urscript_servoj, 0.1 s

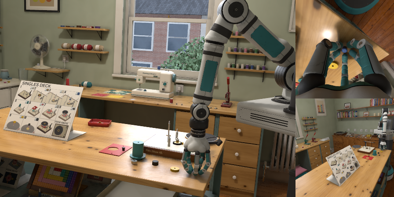R joints -51 42 130 0 8 -48, 286 283 15, 0 0 -100, -17 99 0, 27, tips 0 -22 147, 21 -7 146, 12 17 146, -13 18 146, -21 -6 147. Torso joints 781. Base. Camera -572 1287 538, 75 -64 -17, -64 -77 5
servoj([-0.8939, 0.7405, 2.2645, -0.0012, 0.1373, -0.8457])
rq_move(211)
set_thumb([0.000, -0.022, 0.147])
set_index([0.021, -0.007, 0.146])
set_middle([0.012, 0.017, 0.146])
set_ring([-0.013, 0.018, 0.146])
set_little([-0.021, -0.006, 0.147])
set_torso([0.781])
set_base([0.000, 0.000, 0.0000])

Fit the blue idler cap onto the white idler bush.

servoj([-0.8911, 0.7419, 2.2656, -0.0013, 0.1338, -0.8487])
rq_move(216)
set_thumb([0.000, -0.018, 0.147])
set_index([0.018, -0.006, 0.146])
set_middle([0.010, 0.015, 0.146])
set_ring([-0.012, 0.016, 0.146])
set_little([-0.018, -0.005, 0.147])
set_base([0.000, 0.000, -0.0001])
